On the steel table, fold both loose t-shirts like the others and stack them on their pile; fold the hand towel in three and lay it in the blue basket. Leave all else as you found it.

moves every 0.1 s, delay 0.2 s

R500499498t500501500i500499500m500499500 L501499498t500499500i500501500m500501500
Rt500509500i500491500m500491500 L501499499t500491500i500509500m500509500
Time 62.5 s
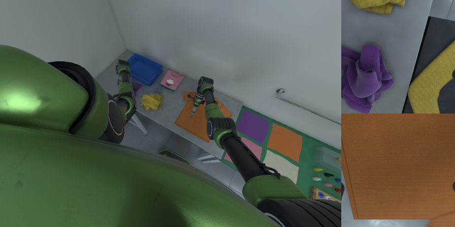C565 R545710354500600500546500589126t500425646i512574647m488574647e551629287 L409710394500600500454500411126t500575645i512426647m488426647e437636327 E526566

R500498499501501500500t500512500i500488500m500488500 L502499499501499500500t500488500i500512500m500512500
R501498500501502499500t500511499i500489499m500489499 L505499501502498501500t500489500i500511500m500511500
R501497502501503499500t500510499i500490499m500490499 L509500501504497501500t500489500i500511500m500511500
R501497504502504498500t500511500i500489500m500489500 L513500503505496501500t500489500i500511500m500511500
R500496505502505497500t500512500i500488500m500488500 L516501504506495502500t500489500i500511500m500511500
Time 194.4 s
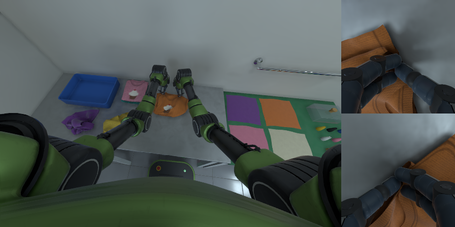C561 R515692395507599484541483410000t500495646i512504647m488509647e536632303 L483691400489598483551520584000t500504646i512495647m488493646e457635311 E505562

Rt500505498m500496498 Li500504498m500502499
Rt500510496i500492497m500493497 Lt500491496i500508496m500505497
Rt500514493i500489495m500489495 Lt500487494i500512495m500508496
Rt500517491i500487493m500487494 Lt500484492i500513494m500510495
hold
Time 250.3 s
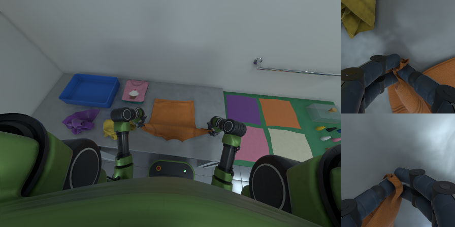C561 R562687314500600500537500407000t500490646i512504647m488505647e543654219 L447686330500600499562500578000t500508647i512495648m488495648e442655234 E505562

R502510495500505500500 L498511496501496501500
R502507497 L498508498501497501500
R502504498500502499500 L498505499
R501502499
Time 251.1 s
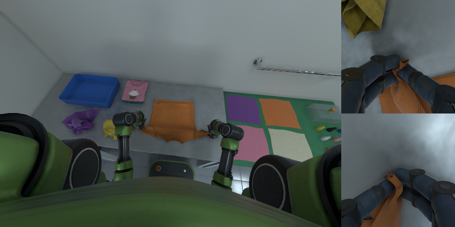C561 R563691312500600500530500405000t500490646i512504647m488505647e542653215 L446691329500600500557500582000t500508647i512495648m488495648e442654231 E505562

hold
Rt500514493i500489495m500491495 Lt500484491i500513493m500512494
Rt500503497i500501498m500501498 Lt500497496i500501497m500500497
Rt500490499i500514499m500514499 Lt500511499i500487499m500487499
Rt500486500i500518499m500518500 L499499500t500516499i500483499m500483499
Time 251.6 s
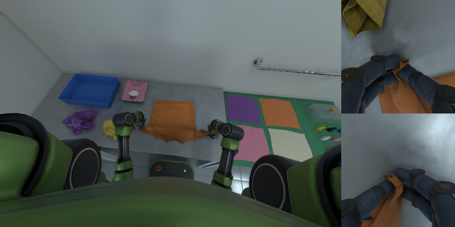C561 R563691312500600500530500405000t500490646i512504647m488505647e541653215 L446691329500600500557500582000t500508646i512495648m488495647e442654230 E505562

Rt500486501i500516500m500516501 Lt500516500i500483499m500483500
Rt500493501m500508501 Lt500508500i500491500m500491500
Rt500498500i500504500
Ri500501500
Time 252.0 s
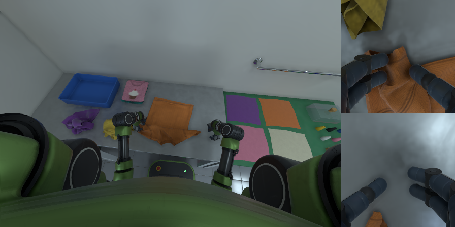C561 R563691312500600500530500405029t500476646i512522646m488522646e541653215 L446691329500600500557500582030t500524645i512478646m488477646e442654230 E505562

Lt500498500i500501500m500501500
Lt500495499i500504499m500504500
Lt500492498i500506499m500506499
Lt500494498
R500499499 Lt500498500m500502500
Li500501500
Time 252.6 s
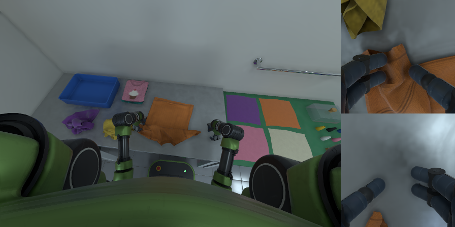C561 R563691312500600500530500405030t500476645i512523646m488523647e541653215 L446691329500600500557500582020t500518644i512481646m488481646e442654230 E505562

L500499500t500501501
Lt500501501i500499501
R500499499 L500498500
R500498499
R500496499 L499496499
R501491499 L498491499
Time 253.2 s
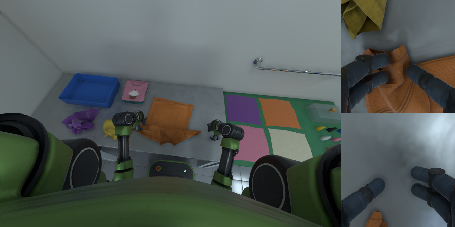C561 R563691312500600500530500405030t500476645i512523646m488523647e541653215 L446691329500600500557500582020t500519645i512482646m488482646e442654231 E505562

R503485500 L497485499
R504479499 L496479500t500505500i500496500m500496501
R504477499 L496477500m500495501
R504477499 L496477500
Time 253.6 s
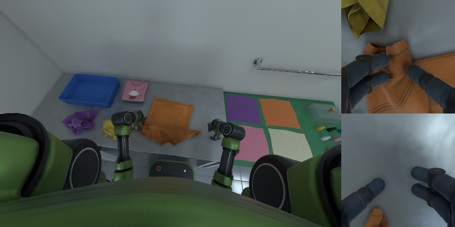C561 R564688312500600500530500405030t500476645i512523646m488523647e542653217 L445687329500600500557500582020t500519645i512481646m488482646e442655232 E505562

R502481500500497500500 L497481501500502500500i500498500m500498500
R500486503500492500500 L500486503500507500500
R496490508500486500500 L503491506500512500500
R492493514500483500500 L506493511500515500500
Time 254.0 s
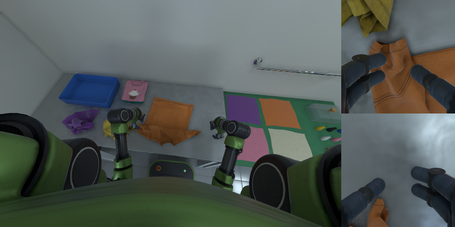C561 R565681312500600500531500405030t500476645i512523646m488523647e542654219 L444681329500600500557500582029t500524645i512478647m488477647e442655234 E505562

R488494521500481500500 L509494516500516500500
R485495527500481500500 L512494522500517500500
R483494532500481500500 L514494525500517500500
R481495536500481501500 L515495528500517500500
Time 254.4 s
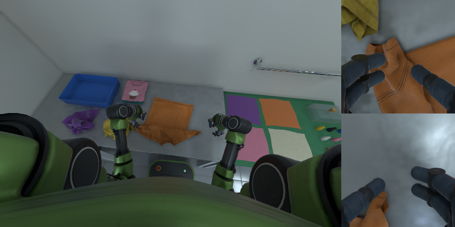C561 R562678317501600500550500414030t500476645i512523646m488523647e546656228 L447678333500600500571500571029t500524645i512477647m488477647e441657244 E505562

R480496538500480501500 L516496529500517499500
R479496539500480501500 L516496530499517499500
R480497538500480500500 L516497530500517499500
R480497537500481500500 L515497529500517500500
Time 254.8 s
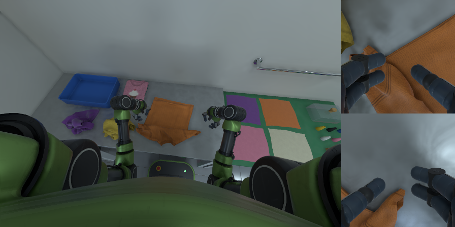C561 R556677330500600500569500427030t500476645i512523646m488523647e551657243 L452676343500600500584500555029t500524645i512477647m488477647e440657257 E505562

R482498535500482500500 L514498527500516500500
R483498533500483501500 L513499526500515500500
R484500531501484501500 L512500526500514499500
R484501530501485501500 L512501526500514500500
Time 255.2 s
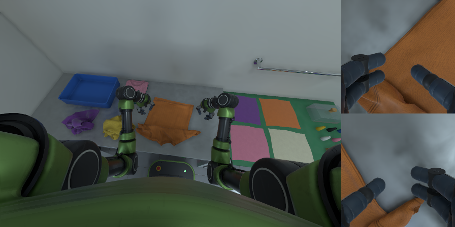C561 R550676343501600499583499445030t500476645i512523646m488523647e552656257 L457676353499600499593501537029t500524645i512477647m488477647e441656269 E505562

R485502530501485500500 L512502526501514500500
R485502531500485500500 L512503526501514500500
R485503531500485500500 L512504526500514499500
R486504531500486500500 L512504526500514499500
